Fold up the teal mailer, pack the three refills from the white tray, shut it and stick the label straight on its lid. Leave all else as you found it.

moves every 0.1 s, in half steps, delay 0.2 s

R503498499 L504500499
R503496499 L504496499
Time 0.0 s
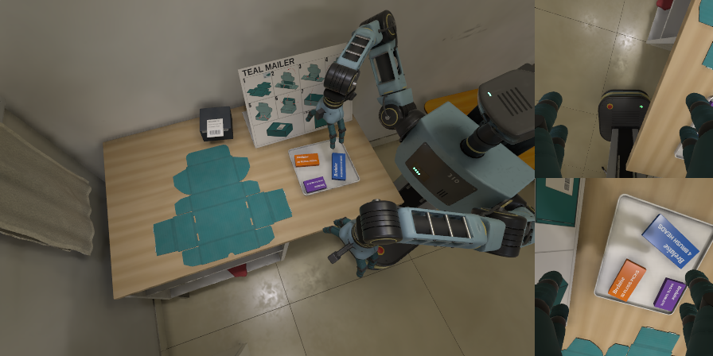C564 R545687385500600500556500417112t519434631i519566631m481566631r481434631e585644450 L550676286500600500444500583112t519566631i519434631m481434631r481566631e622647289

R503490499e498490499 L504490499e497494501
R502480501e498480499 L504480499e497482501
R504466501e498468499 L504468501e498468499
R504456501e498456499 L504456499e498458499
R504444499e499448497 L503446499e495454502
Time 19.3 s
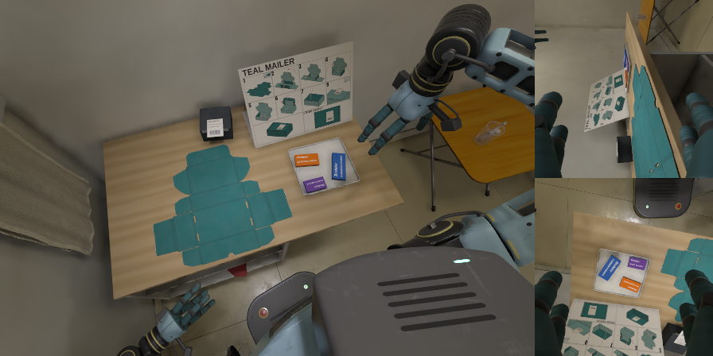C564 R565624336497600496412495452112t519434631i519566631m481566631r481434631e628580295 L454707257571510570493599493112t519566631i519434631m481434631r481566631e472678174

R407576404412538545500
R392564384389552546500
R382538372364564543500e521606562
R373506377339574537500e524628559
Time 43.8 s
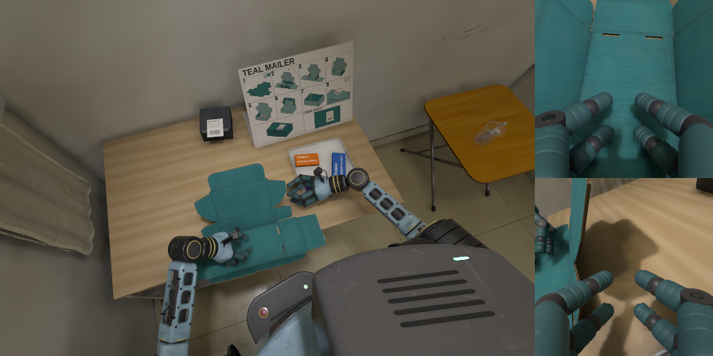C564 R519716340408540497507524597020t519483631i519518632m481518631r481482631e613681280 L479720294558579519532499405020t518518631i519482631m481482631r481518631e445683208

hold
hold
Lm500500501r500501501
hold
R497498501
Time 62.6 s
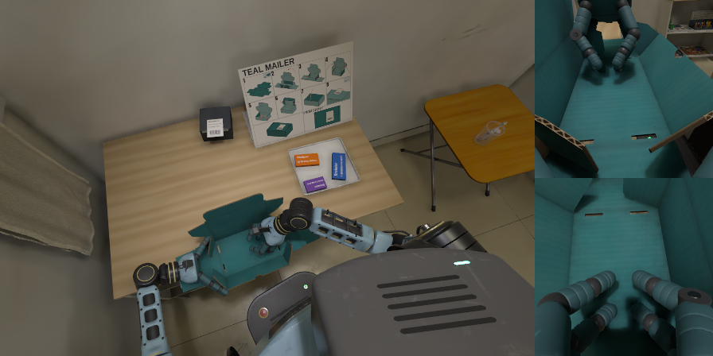C564 R488720298442579481469500595015t519485631i519515631m481515631r481485631e592688284 L462721284590531531531504405112t518595613i519405612m481408615r481594613e445682201

Rm500510503 L504496518498494482500
hold
Li500497498
Lt501497503i500496497
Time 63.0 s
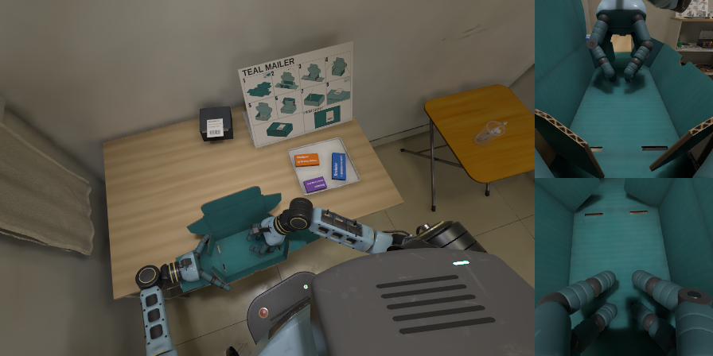C564 R488720298442579481469500595015t519485631i519515631m481515631r481485631e592688284 L463720286591521535535501406112t518596611i519410616m481408615r481594613e447684204

Li500496497
Lt501497502i500499499m500505503r500495504
Rm500510502 Lt500498502m500513508r500487509
Lm500513509r500487509
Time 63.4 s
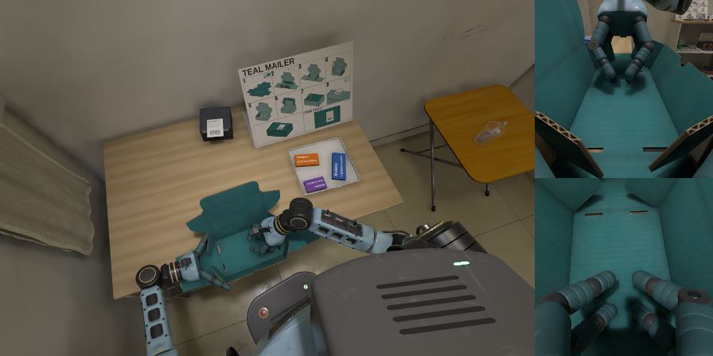C564 R488720298442579481469500595015t519485631i519515631m481515631r481485631e592688284 L463720286592521535535501406112t519595612i519405612m481409616r481594613e447684204

Rr500485503 Lt500501499m500513508r500487508
Lm500511507r500489507
Lm500507504r500491506
Rr500485504 Li500501501m500503502r500495503
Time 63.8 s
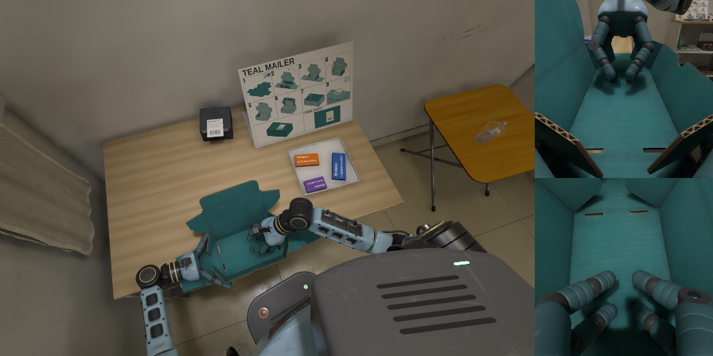C564 R488720298442579481469500595015t519485631i519515631m481515631r481485631e592688284 L463720286591521535536500407112t518595613i519405613m481422624r481579623e447684204

Lt500496504i500506506m500510505r500491504
Rm500510503
L502498501r500492503
L498498499i500504503m500509504r500492504
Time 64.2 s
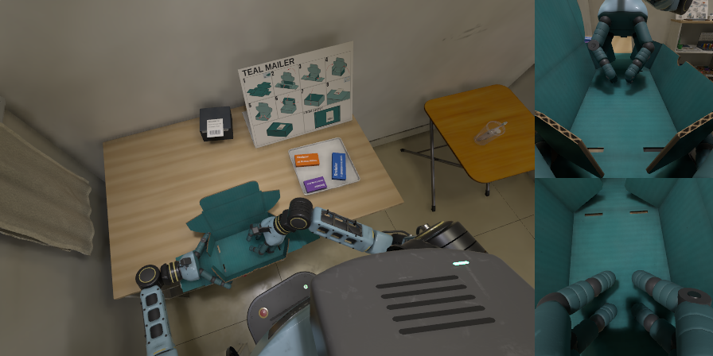C564 R488720298442579481469500595015t519485631i519515631m481515631r481485631e592688284 L463720286591521535536500407112t519593614i519408615m481423625r481577625e447684204

Lt500499500i500502501
Lm500509504
Lt500499500i500502501r500493503
Lt500499501i500503502m500510504r500491504
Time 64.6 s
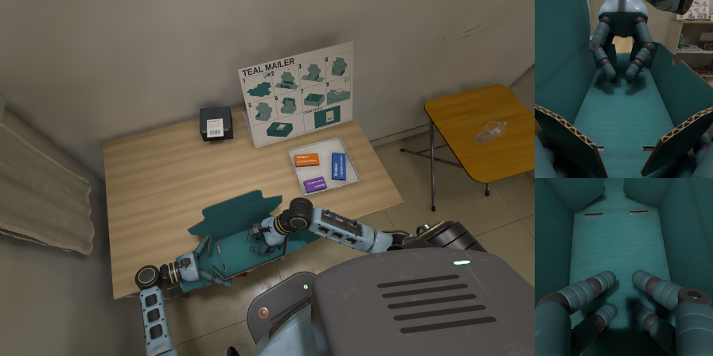C564 R488720298442579481469500595015t519485631i519515631m481515631r481485631e592688284 L462720286591521535536500407112t519590616i519411618m481425626r481575626e447684204

L500500500t500498502i500504503m500511504r500490504
Lt500498502i500504503m500513505r500488505
Lt500497502i500505503m500513505r500487505
Rm500509504 Lt500497502i500505503m500514505r500486505
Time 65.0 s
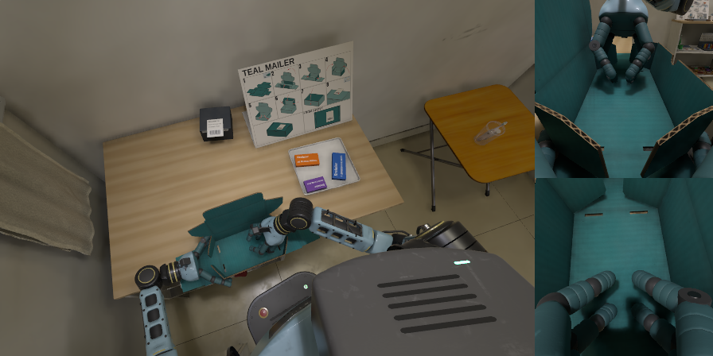C564 R488720298441579481469500595015t519485631i519515631m481515631r481485631e592688284 L462720286591521535536500407112t519589618i519415620m481427627r481574626e447684204

R502500501 L502500501500500500500t500497502i500505503m500515505r500485505
Rr500485505 Lt500497503i500505504m500517506r500484506
Li500505504m500518506r500484506
Lt500497502i500506504m500519506r500482506
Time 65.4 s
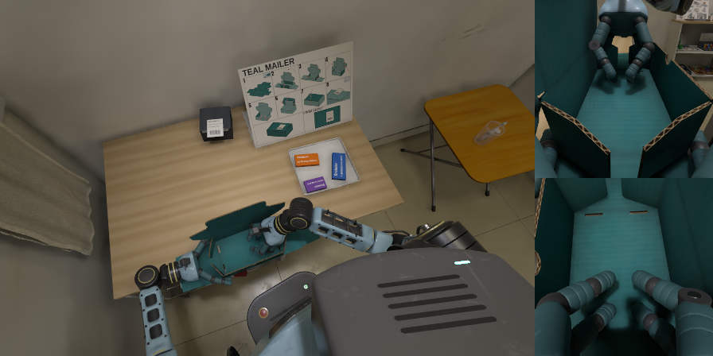C564 R488720298442579481469500595015t519485631i519515631m481517633r481481633e591688284 L462720286591521535536500407112t519585620i519420624m481429627r481571627e447684204

Rm500505500r500492501 Lt500497502i500506503m500520506r500481506
Rm500502500r500494501 L503500499t500497502i500506503m500521506r500479506
Rm500501499r500495500 Lt500497502i500507503m500523506r500478507
R501504496m500499499r500497500 Lt500497502i500508504m500524507r500476507
Rm500498499r500498500 Lt500496502i500509504m500525506r500474507
Rm500496499r500499500 Lt500496502i500510504m500527506r500473507
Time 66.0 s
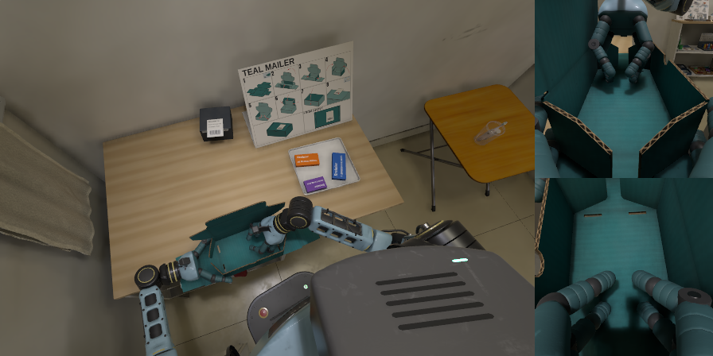C564 R488720298442579481469500595015t519485631i519515631m481521633r481478633e591688284 L462720287591521535536500407112t519579624i519426627m481431628r481572627e446684204

Rm500495498r500501499 Lt500496502i500511505m500528506r500471507
Rm500495498r500502499 Lt500497502i500512505m500530506r500469507
Rm500496498r500503499 Lt500496502i500513505m500531506r500467507
Rm500498499r500504499
Rm500499500r500504499
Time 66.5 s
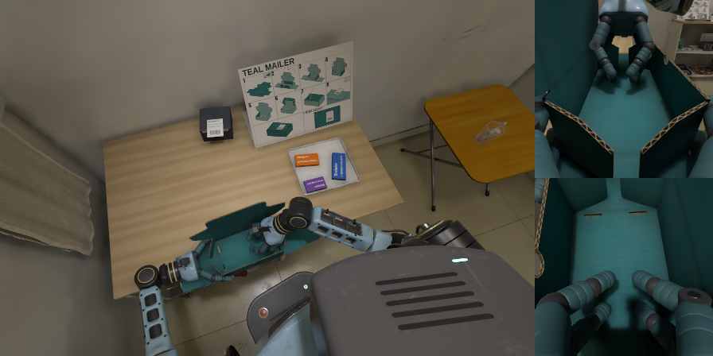C564 R488720298442579481468500595015t519485631i519515631m481517631r481479632e591688284 L462720286591521535536500407112t519577626i519427628m481432628r481572627e447684204

Rr500505499
R501502498r500506499
R496502492501496503500r500507499
R490496486501492503500r500507499 Lm500531506
R489478483499490502500r500506499
R495454485499492504500
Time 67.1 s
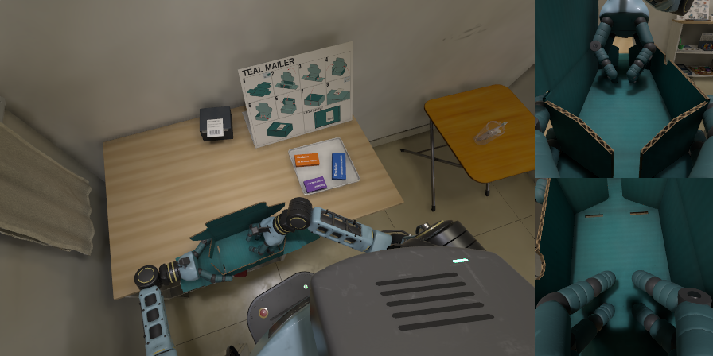C564 R487720297442579480467500594015t519485631i519515631m481516631r481485631e591688284 L462720287591521535536500407112t519576626i519428628m481432628r481572627e446684204

R510422491497496509500r500499500 Lr500466508
R529404497494498517500 Lt500498501m500531506
R559410508489500526500r500497500
R588430520486500535500
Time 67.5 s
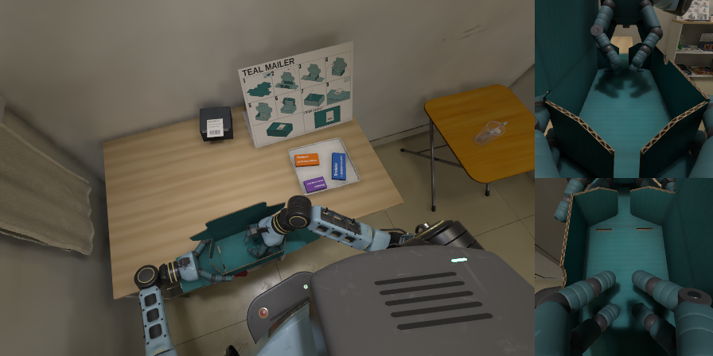C564 R487710295439576477464500593015t519485631i519515631m481516631r481487631e591688285 L462720287591521535536500407112t519576626i519428628m481432628r481572627e447684204

R613460533483500543500r500499500
R626486544482498547500e642438450
R624520550480500552500e615442439
R610552554478502556500e567462435
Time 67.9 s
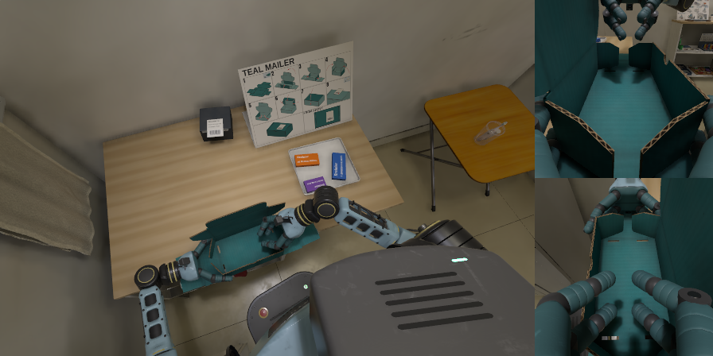C564 R502702299426560470463501593015t519485631i519515631m481516631r481485631e610682280 L462720286591521535536500407112t519576626i519429628m481432629r481572627e446683204

R577588546481504555500e514494443 Li500511504
R544606532483504547500e472520460
R519584517
R506550506495502515500
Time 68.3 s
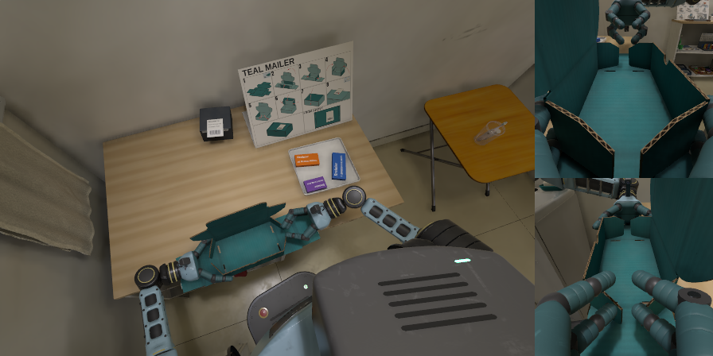C564 R516712306412533465463501593015t519485631i519515631m481516631r481485631e616679271 L462720286591521535536500407112t519576626i519429628m481432629r481572627e446683204

Li500510504
hold
hold
R498500499t500498500i500502500m500502500r500498500
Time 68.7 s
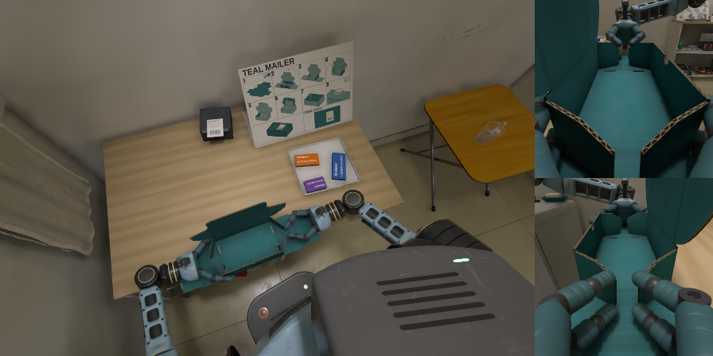C564 R516718307410525465464500593014t519485631i519515631m481516631r481485631e613681270 L462720286591521535536500407112t519577626i519429628m481433629r481572627e446684204

R484500492500500500500t500494500i500507500m500506500r500494500
R465502486499500502500i500509500 Lr500465508
R450502480i500510500m500504500
R440504477499500502500i500511501
R435506475499498502500t500498501i500512502
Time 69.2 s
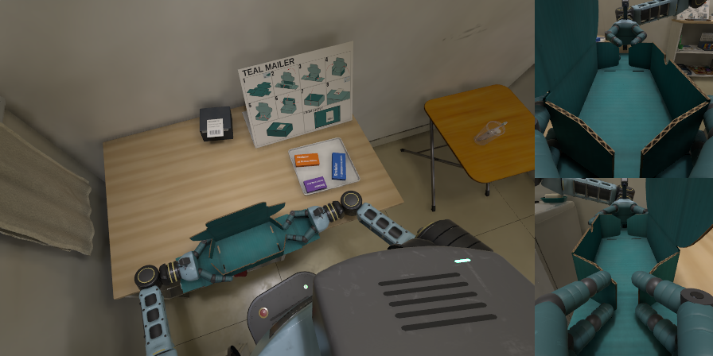C564 R513718306410524465464500593018t519481630i519515629m481521631r481480631e611682270 L462720286591521536536500407112t519577626i519428628m481432628r481572627e446683204

R431506474t500497502i500514504 Lr500464508
R436506477499498502500t500496502i500517505 Li500511505
R446506483t500495502i500519505
R484504497i500520505m500503501
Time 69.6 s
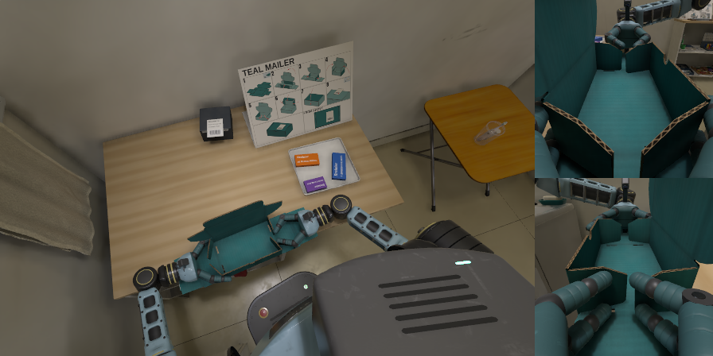C564 R504718302410523464463499593017t519480631i519513628m481520630r481479631e606684270 L461720286590521537538500407112t519577626i519427628m481432628r481572627e446683203

R529502514i500520505m500502501 Li500512505m500532506
R569498528499500497500i500517504m500500501
R587494535501500496500 Lr500466507
R569494526t500501500i500498500m500499500
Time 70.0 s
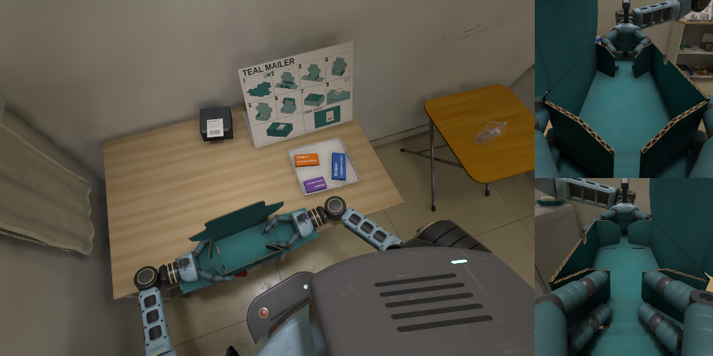C564 R505718303410523464463500593038t519477632i519531633m481522631r481479631e607684271 L462720286591521536537500407112t519576626i519428628m481432628r481571627e447684203

Ri500489498
R515498505t500502499i500487498
hold
R503500499
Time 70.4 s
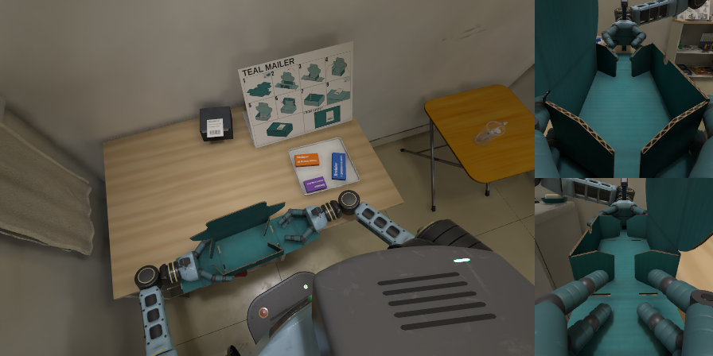C564 R514717307410525464463500593032t519478632i519526632m481521631r481479631e612682271 L462720286591521536536500407112t519576626i519428628m481432628r481572627e447684203

Li500510505r500465508
R523498483500508500500 Lt500499501
R563498452501522496500
R603498424500536494500
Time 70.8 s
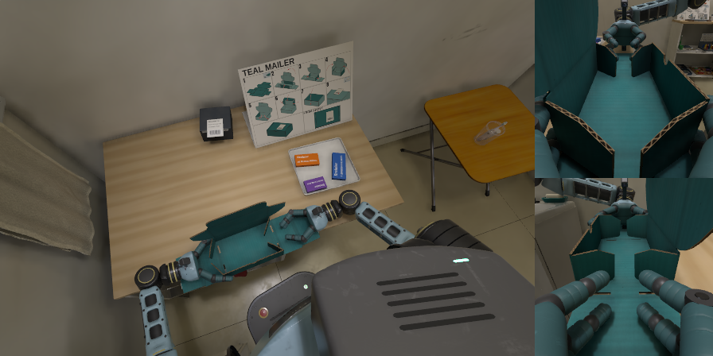C564 R514717306410525465463499593027t519479631i519522631m481521631r481479631e612681271 L462720286591521536536500407112t519577626i519428628m481432628r481572627e447684203

R626498406501544492500 Li500510504m500530506
R627506405501548492500 Lt500499500i500508503m500528506r500467507
R618522412501548490500 Lt500500499i500506502m500526506r500469507
R597550430501546490500 Lt500501499i500504502m500525506r500470508
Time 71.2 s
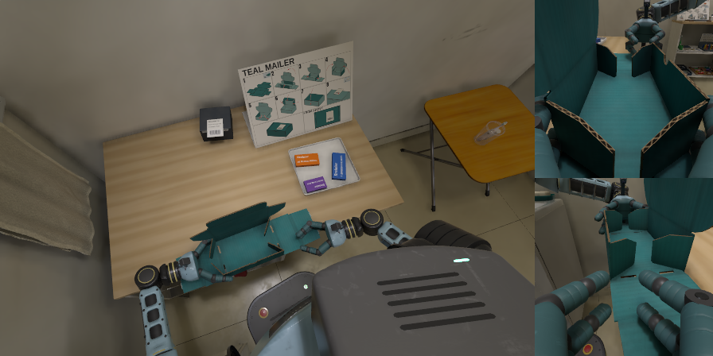C564 R531717294405528485484500599027t519479631i519522631m481521631r481479631e623667247 L462720286591521535536500407112t519577626i519428628m481433629r481572627e447684204

R572584451501542492500 Lt500499501i500508504m500529506r500465508
R542602477501536492500 Lt500496502i500513505m500530506r500468507
R518600502500530494500
R496574528499520496500 Lt500496502
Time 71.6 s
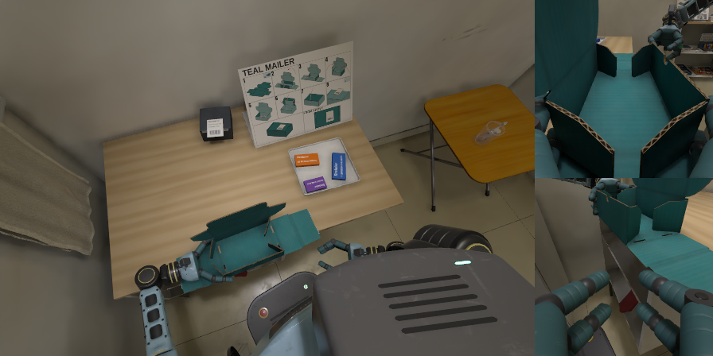C564 R544728286406532508508500600027t519479631i519522631m481521631r481479631e618658230 L462720286591521535536500407112t519577625i519428628m481433629r481572627e447684204

R484540552 Lm500530506r500466508
R477504560499502497500
R478474558499494497500
R481450548503488499500 Lr500467508
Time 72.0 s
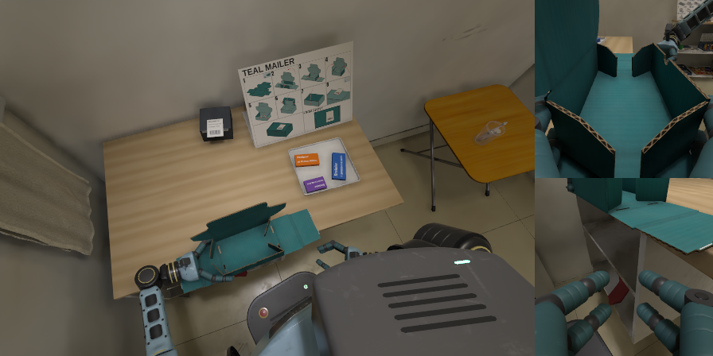C564 R543737292407533515516500599027t519479631i519522631m481521631r481479631e614665232 L462720286591521535536500407112t519576626i519429629m481433629r481572627e447684204

R487432538507480498500
R486426529520470498500 Lr500466508
R484430522539458497500
R481442517561448496500 Li500511505
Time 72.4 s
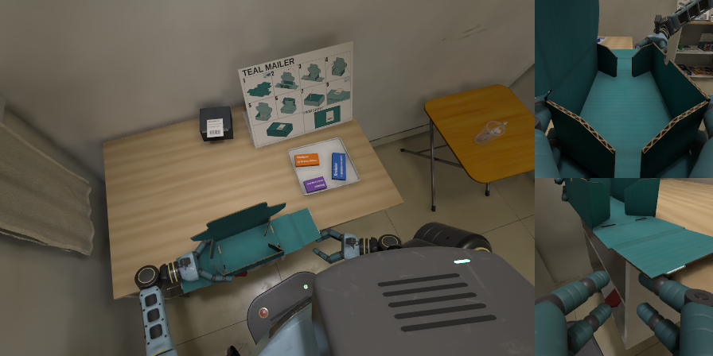C564 R540728299406534508507496600026t519479631i519521631m481521631r481479631e619665238 L462720286591521535536500407112t519576626i519429629m481433629r481572627e447684204

R480454516577440499500
R480464516586438503500
R479472518589436506500
R479476518588438510500
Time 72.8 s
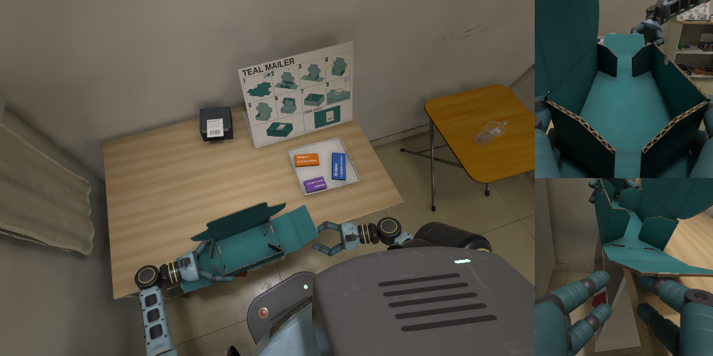C564 R537720301407536492478461589026t519479631i519521631m481521631r481479631e623666246 L462720286591521535536500407112t519576626i519428629m481433629r481572627e447684204

R479478518583442510500 Lt500497502
R481478517578446513500
R481480517573448515500i500500499 Li500511504
R481480517570448518500
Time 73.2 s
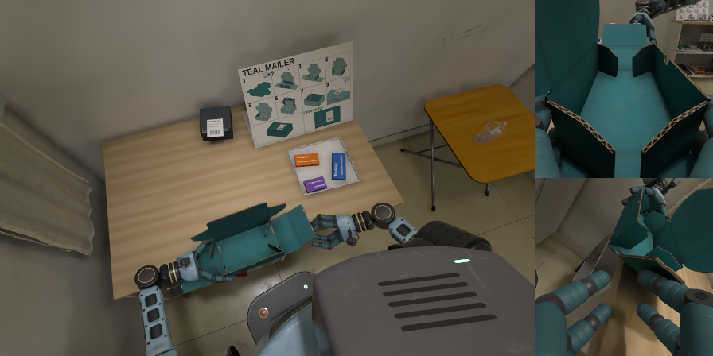C564 R534716304410538480457425550026t519479631i519521631m481521631r481479631e624670255 L462720286591521535536500407112t519577626i519429629m481433629r481572627e447684204

R481480517570450518500
R477478517564454518500
R473476516554462517500i500502501
R463472515538472513500 Li500510504r500465508
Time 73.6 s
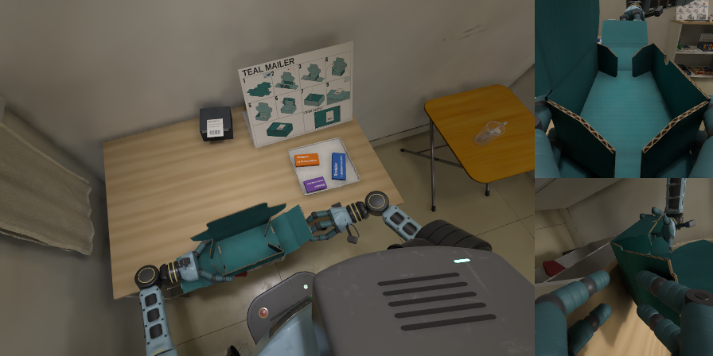C564 R531713306413539470457410506024t519479631i519519630m481521631r481479631e623673263 L462720286591521535536500407112t519577626i519429629m481433629r481572627e446684204

R454468511522484510500i500502501 Lr500464508
R442466507510492508500i500503501
R436470501
R433480491i500502501m500501500
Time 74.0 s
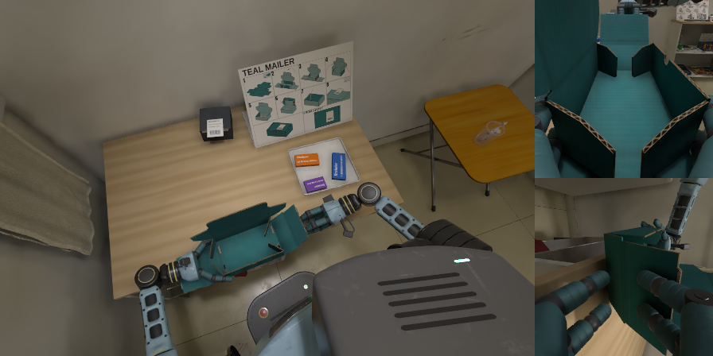C564 R524708308415539466463408485025t519479631i519521631m481520631r481479631e620676269 L462720286591521535536500407112t519577626i519429629m481433629r481572627e447684204

R431492484
R441500481
R458502485501502498500i500505502m500504501
R476500490i500507502 Lt500496502m500529506
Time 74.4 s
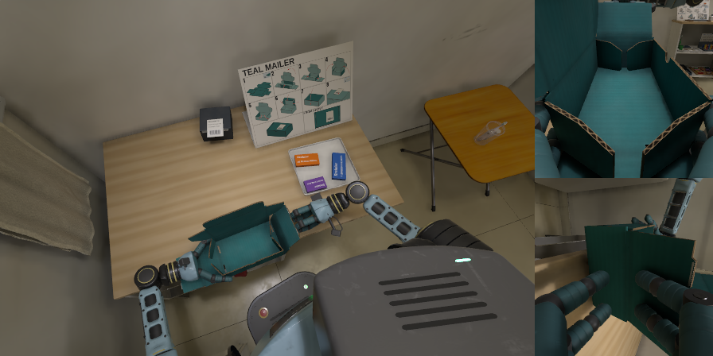C564 R514706307414538465465408485022t519479631i519517630m481517630r481479631e615680272 L462719286591520536536500407112t519578625i519427628m481433629r481572627e446683204

Ri500508502m500507502
Ri500509502m500508502 Li500513506r500465508
Ri500510502m500509502 Lm500529506
R497500497i500511502m500509502 Li500514506
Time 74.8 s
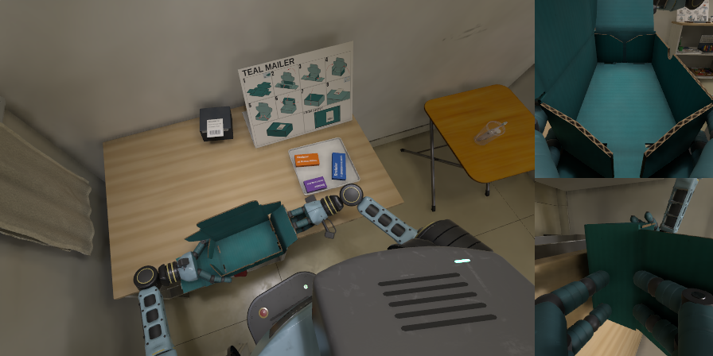C564 R512706306414539466464408485022t519479631i519517630m481517630r481479631e614680272 L462719286591520536536500407112t519579624i519426627m481433629r481572627e446684204

Rm500509502
Ri500510502m500509502 Lt500494503
Ri500510502m500509502 Lm500527506r500467508
R501500498 Lt500497502i500507503m500513504r500485506
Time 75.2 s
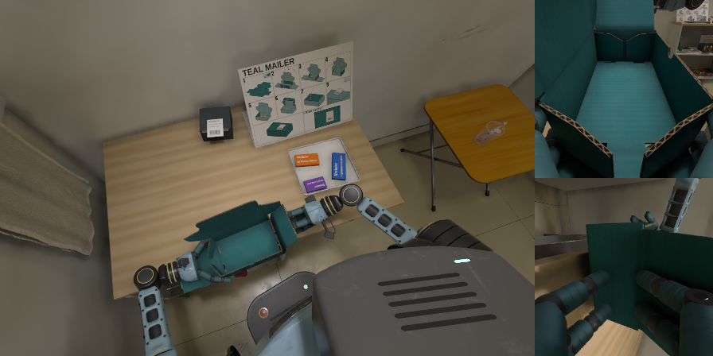C564 R512706306414539466464408485025t519479631i519520630m481520630r481479631e614680272 L462719286591520536536500407112t519579624i519426627m481432629r481572627e446684204

R504502499i500509502m500508502 Lt500501500i500499500m500499500r500501500
R508502501497500501500i500509502m500508502 Lt500503498i500498498m500498500r500502498
R512504502i500507502m500506502 Lt500503497i500497497m500496499r500504497
R514504503i500504501m500503501 Lt500503497i500512505m500501500r500496502
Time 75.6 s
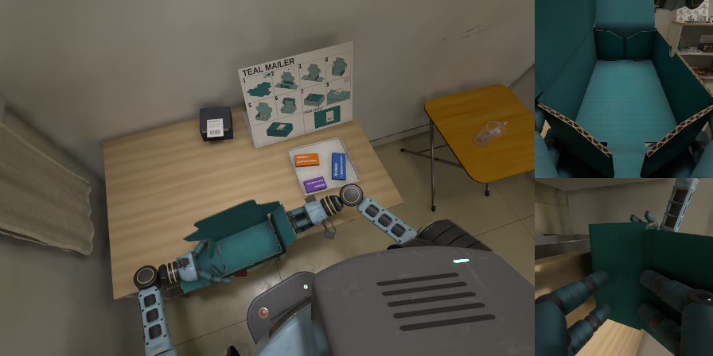C564 R512707307414539466464408485030t519479631i519525632m481525632r481479631e614680272 L462720286591520535536500407112t519582622i519422625m481430628r481575626e446684204

R514504503499500502500m500501501 Lt500494503i500526510m500516505r500482507
Ri500498500m500499500 Lt500485508i500539511m500530507r500468510
Ri500497499m500496499 Lt500483509i500539509m500533507r500463510
R504500499i500496499m500495498 Lt500494504i500521506m500518505r500474509
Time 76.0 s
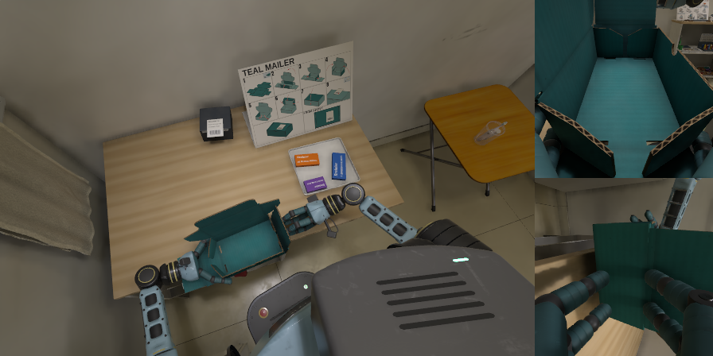C564 R514707307414538466465407486032t519479631i519527632m481527633r481479631e615680272 L462720287591521535536500407112t519580623i519433629m481435630r481575625e447684204

Ri500496499 Lt500501500i500510504m500510503r500480508
Ri500496499m500497499 Lt500504498i500504502m500504502r500484507
Lt500505497i500501501m500501501r500487506
Ri500498500 Lt500505497i500499500m500498500r500489505
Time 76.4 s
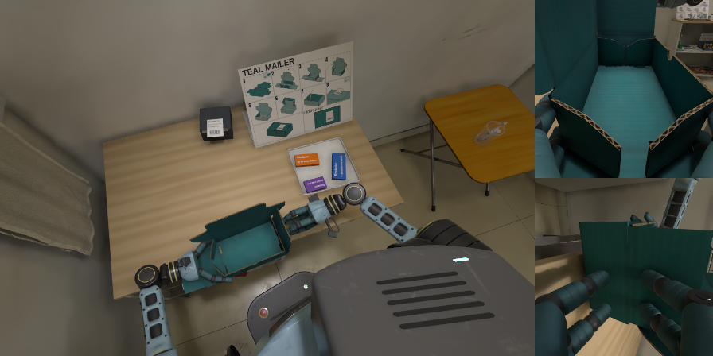C564 R515707307414538466465407486027t519479631i519522631m481522631r481479631e615680272 L462720287591521535536500407112t519580623i519434630m481436630r481576625e446684204

Rm500499500 Li500502501m500497499r500494503
Lt500495502i500488492m500486492r500503497
Ri500501500 Lt500494503i500487491m500485491r500504497
L501498498i500487491m500489493r500504497
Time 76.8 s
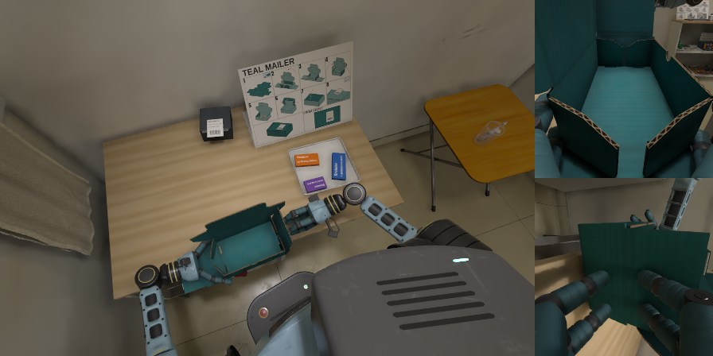C564 R515707307414538466465407486025t519479631i519520631m481521631r481479631e615680272 L462720286591521535536500407112t519584621i519429629m481430629r481576625e447684204

L501498496t500496502i500492494m500497498r500502499
hold
Lt500497502i500499499r500499501
Ri500502500
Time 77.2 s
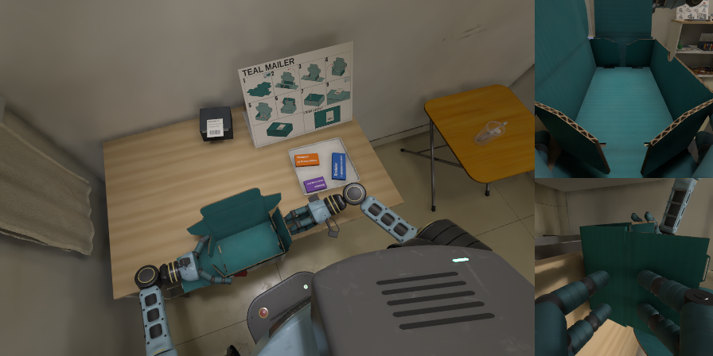C564 R515707307414538466465407486025t519479631i519520631m481521631r481479631e615680272 L462720286591521535536500407112t519579623i519418621m481421623r481579623e447684203

Li500500501m500501501
Lt500497502i500501501
R499498496 Lt500498501i500501500
R493494491501500498500 Lt500494503i500510505m500508504r500491504
R484492486502502494500i500502501m500501501
